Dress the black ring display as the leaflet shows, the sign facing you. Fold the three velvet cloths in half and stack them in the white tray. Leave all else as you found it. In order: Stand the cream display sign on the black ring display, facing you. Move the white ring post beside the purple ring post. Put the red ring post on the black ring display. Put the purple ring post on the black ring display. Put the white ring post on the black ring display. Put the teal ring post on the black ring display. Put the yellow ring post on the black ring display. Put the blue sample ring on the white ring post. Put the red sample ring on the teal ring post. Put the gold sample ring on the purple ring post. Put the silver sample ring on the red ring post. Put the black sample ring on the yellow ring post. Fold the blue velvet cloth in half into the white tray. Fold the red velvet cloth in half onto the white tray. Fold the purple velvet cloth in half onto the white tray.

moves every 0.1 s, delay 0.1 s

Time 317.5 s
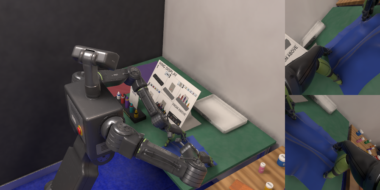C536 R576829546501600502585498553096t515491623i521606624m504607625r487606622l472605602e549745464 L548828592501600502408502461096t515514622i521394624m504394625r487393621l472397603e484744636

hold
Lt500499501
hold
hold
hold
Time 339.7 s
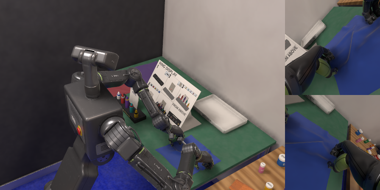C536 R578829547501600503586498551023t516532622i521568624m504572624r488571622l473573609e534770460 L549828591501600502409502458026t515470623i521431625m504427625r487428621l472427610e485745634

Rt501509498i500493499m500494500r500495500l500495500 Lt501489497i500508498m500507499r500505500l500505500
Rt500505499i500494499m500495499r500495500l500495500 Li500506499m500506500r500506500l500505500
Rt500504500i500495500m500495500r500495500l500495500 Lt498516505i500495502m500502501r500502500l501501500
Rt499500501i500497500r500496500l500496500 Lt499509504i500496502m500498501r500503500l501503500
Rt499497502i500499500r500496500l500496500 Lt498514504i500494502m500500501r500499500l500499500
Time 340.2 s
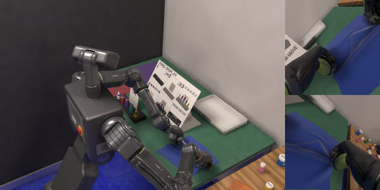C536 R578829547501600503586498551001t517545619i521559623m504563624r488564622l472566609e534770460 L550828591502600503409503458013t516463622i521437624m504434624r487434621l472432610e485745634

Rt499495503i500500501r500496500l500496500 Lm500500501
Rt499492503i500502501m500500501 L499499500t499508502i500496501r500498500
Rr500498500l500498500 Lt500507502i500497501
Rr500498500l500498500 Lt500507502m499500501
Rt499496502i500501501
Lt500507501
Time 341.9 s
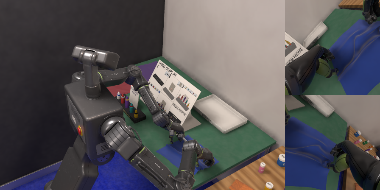C536 R578823547499600504585498552034t515523625i521571625m504571625r488571622l472573609e536767459 L549822591501600502409502458036t515479625i521429626m504428626r487428622l472426610e485742635

Rt500495500i500505500m500505500r500505500l501506500 L499498500t500504500i500495500m500495500r500494500l500494500
Rt500483500i500517500m500516500r500516500l501517500 Lt499516500i500483500m500484500r501486501l500483499
R500499500t500472500i500528500m500522501r500527500l500522497 Lt499528500i500472500m500478501r500475501l500478496
R500499500501500500500t500472499i500528499m500526500r500523500l500520494 L499499500t500528498i500475499m500473500r500476500l501481494
R500499500502499500500t500482497m500520499r500515499l500513494 L499499500500501499500m500480499r500483499l501488495
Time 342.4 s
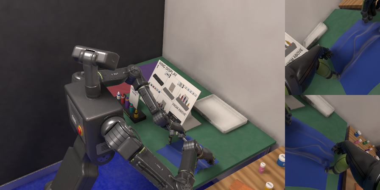C536 R578823547499600504585498552077t515500625i521595626m504590626r487593622l472593608e536767459 L549822591501600502409502458078t515500626i521405626m504409627r487408623l472407607e485742635

Rt500492498m500512499r500509499 L499499499i500493498r500490499
R500499500501499499500r500506500l499505497 L499499500501500499500t500503499r500494499l499496498
R500499500501499500500r500504500 L499499500501500499500
R500499500501499500500
R499498500502499500500l500502499 L499500499500501499500
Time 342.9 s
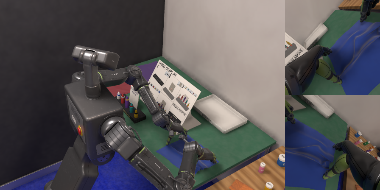C536 R579824547499600507584497553096t515488623i521605624m504606625r487607622l472602603e535767458 L550822590503600503409504458096t515512623i521395624m504394625r487393621l472396603e485742635

R499499500
R499499500501499500500 L499499500500500499500
R499499500501499500500 L499499500501500499500
R500499500502499500500
L498501500500500499500
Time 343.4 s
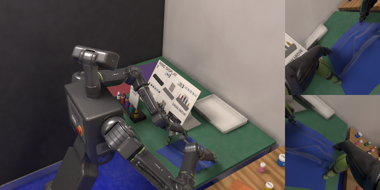C536 R579823547499600509584496555096t515488623i521605624m504606625r487607622l472604602e535766457 L550822590504600504409505459096t515512623i521394624m504394625r487393621l472396603e485742635

R499499500501499499500 L499502500
R499499500501499499500 L499503500
R500500500501499500500 L499503500
R500501500 L498504500
R499503500501500500500 L498503500
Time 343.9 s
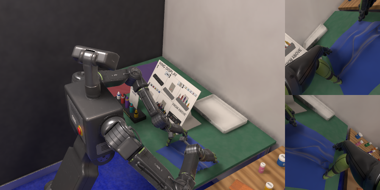C536 R580824547499599512583494556096t515488623i521605624m504606625r487607622l472604602e535766456 L550824590505600504409506459096t515512623i521394624m504394625r487393621l472396603e485744634

R498505500 L499503500e502499498
R499506500 L499503500
R499505501 L499503500
R499505501 L499503500
R498505501 L499503501
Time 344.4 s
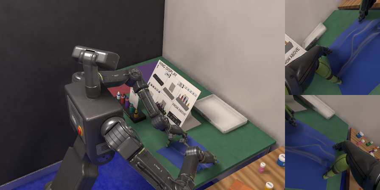C536 R580827547499599512583494556096t515488623i521605624m504606625r487607622l472604602e534767456 L550826590505600504409506459096t515512623i521394624m504394625r487393621l472396603e485744634

R498504500 L499502501
R499502500 L498501500
hold
R499500500
hold
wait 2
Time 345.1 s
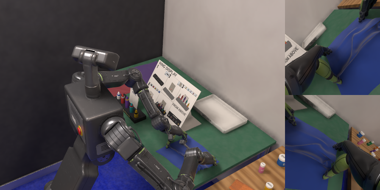C536 R580829547499599512583494556096t516487623i521605624m504606625r487607622l472604602e534768457 L550827590505600504409506459096t515512623i521394624m504394625r487393621l472396603e485745633

Rt499501500
hold
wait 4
Rt499502501
Lt501501499
hold
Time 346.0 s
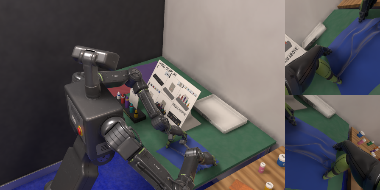C536 R580829547499599512583494556096t515487623i521605624m504606625r487607622l472604602e534768457 L550827590505600504409506459096t515512623i521394624m504394625r487393621l472396603e485745633

hold
Lt500499500
Lt500500501
R498500500
R496500499 L497499499
R495500498t499502500 L496500499
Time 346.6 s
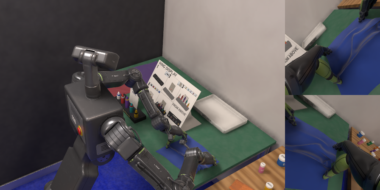C536 R580829547499599512583494556096t515488623i521605624m504606625r487607622l472604602e534768457 L550827590505600504409506459096t515512623i521394624m504394625r487393621l472396603e485745633

R493500496 L495500498
R491500495t499499499 L494500498
R491501495 L494500498t500501499
R491501496t500496499 L494500498
R490500496t500496499 L494500498t500503499
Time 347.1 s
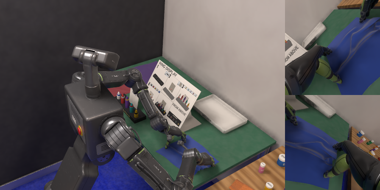C536 R577829545499599512583494556096t514491623i521605624m504606625r487607622l472604602e532767454 L548827589505600504409506459096t515510624i521394624m504394625r487393621l472396603e485746634

R490500495 L494500498
R490500495t501498499 L494499498t500503499
R490500495t501500500 L494499498t500502499
R491500495t502501500 L495499499t500500499
R491500495t502500500 L495499499t500499500
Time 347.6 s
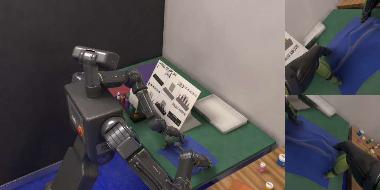C536 R573829543499599512583494556096t514492623i521605624m504606625r487607622l472604602e531767451 L546828588504600504409506459096t515513622i521394624m504394625r487393621l472396603e484746634

R490500496 L495499499t500498500
R490501496 L495499498t500497501
R490501495 L495499498t501496501
R490501495 L495499498t501497501
R491501496 L495500498t501498501e495508502
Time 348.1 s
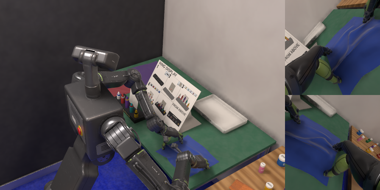C536 R569829541499599512583494556095t516496624i521605624m504606625r487607622l472604602e529766448 L544827587505600504409506459096t515508623i521394624m504394625r487393621l472396603e484747634

R493501497 L496500499e494510502
Lt501502500e497505501
Lt501503499
Lt501504499
hold
hold
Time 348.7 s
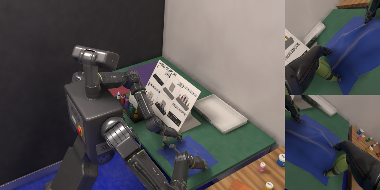C536 R567829539499599512583494556094t516496624i521605624m504606625r487607622l472604602e528766447 L542827586504600504409506459096t516505624i521394624m504394625r487393621l472396603e483749635

hold
hold
Lt501503499
hold
hold
Lt502502500
hold
hold
hold
Lt502503499
hold
hold
hold
hold
Lt501502500
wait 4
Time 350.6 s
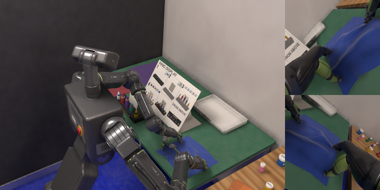C536 R567829539499599512583494556094t516496624i521605624m504606625r487607622l472604602e528766447 L542827586504600504409506459096t516506624i521394624m504394625r487393621l472396603e483749635

hold
Lt500502499
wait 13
Rt499496499
hold
hold
hold
hold
hold
hold
hold
hold
hold
hold
hold
hold
R498498500 L499497500
R499495500 L499494500500501499500
R500490501t500497500 L500490501t500503500
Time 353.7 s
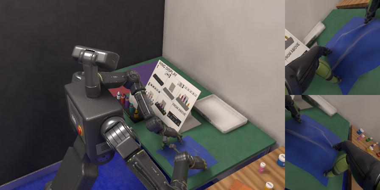C536 R566829539499599512583494556096t516494623i521605624m504606625r487607622l472604602e528766447 L542827586504600504409506459096t516507623i521394624m504394625r487393621l472396603e483749635

R502487502t500496500 L501488502500501499500t499504500
R509489507500500499500t500496500 L506490504t499504500
R516493512 L511494506
R522496516 L515497507
R525498518t500499500 L516498508
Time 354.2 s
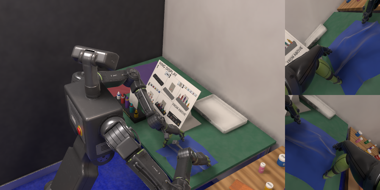C536 R572824543500599512583494556096t515488623i521605624m504606625r487607622l472604602e531765449 L546823588505600504408507460096t515512623i521394624m504394625r487393621l472396603e483747636

R525498518 L516498508
R522499516 L514499506
R514502510 L508502503
R505505504 L501505501e502501497
R500506501 L498507500
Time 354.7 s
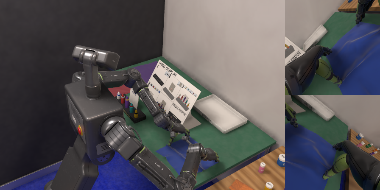C536 R583825550499599512583494556096t515487623i521605624m504606625r487607622l472604602e536767459 L553824591505600504408506460096t515512623i521394624m504394625r487393621l472396603e484747635

R498507500 L498507501
R498506501 L499506501
R499504501 L499504501
hold
hold
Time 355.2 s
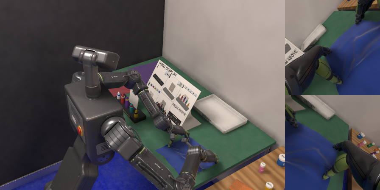C536 R583829550500599512583493556096t515487623i521605624m504606625r487607622l472604602e535769460 L553827591505600504408507460096t516512623i521394624m504394625r487393621l472396603e484748634

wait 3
Lt499500500
Rt499501500
Lt499499499
hold
Lt499499500
R499499500 Lt500500501
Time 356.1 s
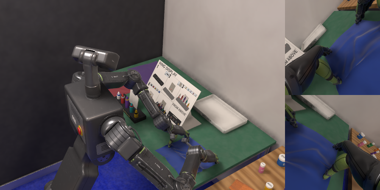C536 R583829550500599512583493556096t515488623i521605624m504606625r487607622l472604602e535769460 L553827591505600504408507460096t515511622i521394624m504394625r487393621l472396603e484748634

Lt500501501
hold
L498499500500501500500
Rt500501500 Lt501501500
hold
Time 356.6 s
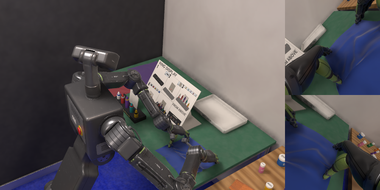C536 R583829550500599512583493556096t515488623i521605624m504606625r487607622l472604602e535769460 L553827591505600504408506461096t515512623i521394624m504394625r487393621l472396603e484748634

Rt500500499 L499500501
R499500500t499498499
Rt499497499 L499500500
R499500501t500499501 L500500500
R500500502 L501500501
R501499502 L503500503
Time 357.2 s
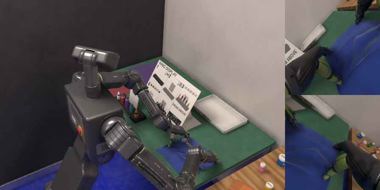C536 R583829550500599512583493556096t515486622i521605624m504606625r487607622l472604602e535769461 L553827591505600504408506461096t515513623i521394624m504394625r487393621l472396603e484748634

R502499503t500503501 L504500504
R503499503 L504500504
R503499503t500504501 L504500503
R502499503t500505501 L504499503t499497501
R502499502 L504499503
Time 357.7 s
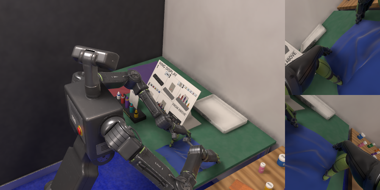C536 R585829551499599512583494556096t515486622i521605624m504606625r487607622l472604602e536769462 L556828592505600504408506461096t516515622i521394624m504394625r487393621l472396603e484748633

R502499502t500503501 L504499503t499496501
R502500502t500500499 L504499504t499496501
R502500502t500497499 L504500504t500496501
R502499503 L504500503t500496501
R502499503 L503500503
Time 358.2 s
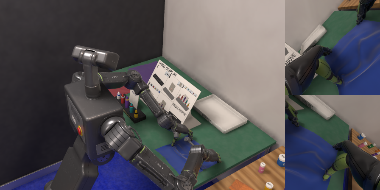C536 R587829552499599512583494556096t515485621i521605624m504606625r487607622l472604602e537769464 L559827594505600504408506461096t515513623i521394624m504394625r487393621l472396603e485748633

R502499502 L503499503
L502499502t500496501
L501499501501500499500t500495501
hold
Rt499501500 L499500501
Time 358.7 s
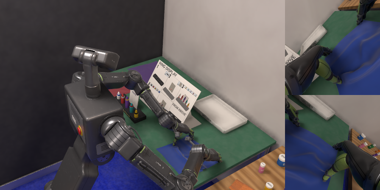C536 R588829553500599512583494556096t515484621i521605624m504606625r487607622l472604602e537769465 L560827595505600504408507461096t515511623i521394624m504394625r487393621l472396603e485748632

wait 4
Lt501497500
hold
hold
hold
Lt501498501
hold
hold
hold
Lt500498500
hold
hold
Lt500497501
hold
hold
hold
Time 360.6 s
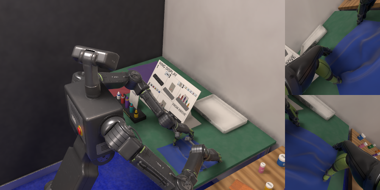C536 R588829553500599512583493556096t515484620i521605624m504606625r487607622l472604602e537769464 L560827595505600504408507461096t515510623i521394624m504394625r487393621l472396603e485748632

Lt500498500
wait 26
R497495499 L498497500e501497500
R494492498 L497494499e501495501
R493490497t500502502 L497492499t500499501e501495501
R493491496t501503502 L497492499t500503500
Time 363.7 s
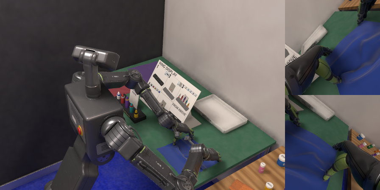C536 R586828552500599512583493556096t514485621i521605624m504606625r487607622l472604602e537768463 L560826595506600505408507461096t516508623i521394624m504394625r487393621l472396603e485747632

R495494497 L498494499t500504500
L498497499
R499498501
hold
hold
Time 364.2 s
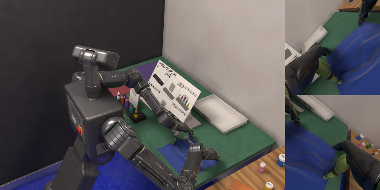C536 R585826552500599512583493556096t515488623i521605624m504606625r487607622l472604602e536767461 L559825594506600505408507461096t515512623i521394624m504394625r487393621l472396603e485746633

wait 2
R497499500t500518502i500488501m500488500r500488500l500491505 L497499500t499483501i500516501m500512500r500512500l501509505
R496498499 L495499499500499500500
R495497497499500500500t500516501i500488500m500489500r500489500l500491504 L493498498t500486501i500513501m500512500r500512500l501509504
R494497497t500512500i500490500m500488500r500489500l501490503 L492498497499499501500t500488500i500512500m500512500r500512500l500508503
R493498497499500500500t500513500i500489500m500488500r500488500l500492502 L492498497t500486500i500512500m500512500r500512500l500511502
